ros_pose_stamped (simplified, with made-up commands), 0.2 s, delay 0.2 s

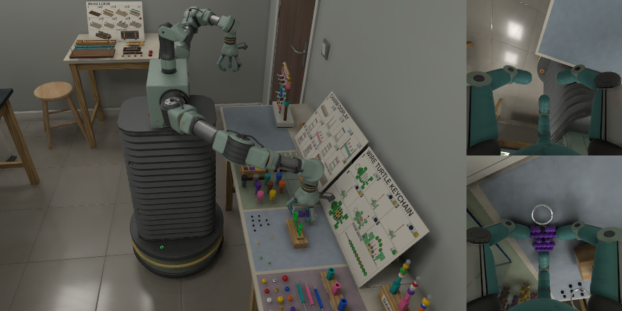R 532 -542 800, 0 0 -100, -75 -66 0, 41, tips 0 -30 132, 24 14 132, -24 13 132. L 328 317 1036, 0 0 -100, 76 -65 0, 40, tips 0 28 133, 24 -14 132, -24 -14 132. Base. Camera 103 -1515 1867, 11 79 -61, 99 -12 3
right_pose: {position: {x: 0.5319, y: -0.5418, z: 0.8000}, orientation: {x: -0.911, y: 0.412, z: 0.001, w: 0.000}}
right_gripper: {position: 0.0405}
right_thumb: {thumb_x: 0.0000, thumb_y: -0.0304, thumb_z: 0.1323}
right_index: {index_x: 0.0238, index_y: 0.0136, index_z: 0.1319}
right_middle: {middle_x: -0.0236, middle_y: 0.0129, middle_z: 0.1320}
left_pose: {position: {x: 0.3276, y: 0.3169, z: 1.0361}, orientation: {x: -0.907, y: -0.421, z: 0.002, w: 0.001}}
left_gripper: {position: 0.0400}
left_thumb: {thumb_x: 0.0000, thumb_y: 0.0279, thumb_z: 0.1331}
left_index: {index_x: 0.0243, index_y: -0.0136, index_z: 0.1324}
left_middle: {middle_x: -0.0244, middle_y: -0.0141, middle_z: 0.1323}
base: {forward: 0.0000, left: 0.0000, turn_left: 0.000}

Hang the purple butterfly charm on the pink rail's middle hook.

right_pose: {position: {x: 0.5328, y: -0.5415, z: 0.8198}, orientation: {x: -0.911, y: 0.412, z: 0.000, w: 0.000}}
right_gripper: {position: 0.0251}
right_thumb: {thumb_x: 0.0000, thumb_y: -0.0278, thumb_z: 0.1312}
right_index: {index_x: 0.0209, index_y: 0.0106, index_z: 0.1309}
right_middle: {middle_x: -0.0214, middle_y: 0.0111, middle_z: 0.1315}
left_pose: {position: {x: 0.3279, y: 0.3169, z: 1.0360}, orientation: {x: -0.907, y: -0.421, z: 0.002, w: 0.000}}
left_gripper: {position: 0.0401}
left_thumb: {thumb_x: 0.0000, thumb_y: 0.0277, thumb_z: 0.1330}
left_index: {index_x: 0.0247, index_y: -0.0138, index_z: 0.1326}
left_middle: {middle_x: -0.0240, middle_y: -0.0147, middle_z: 0.1324}
base: {forward: 0.0000, left: 0.0000, turn_left: -0.001}
